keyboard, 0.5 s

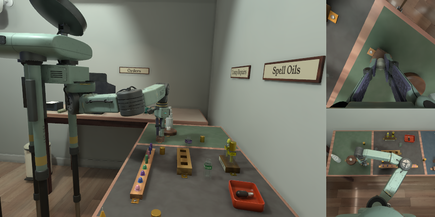R 0 325 1071, 0 100 0, -46 0 89, 18. Base. Camera 372, 1 17 99, 100 -4 0

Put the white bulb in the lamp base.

> d1 r33 w3 q1 x8
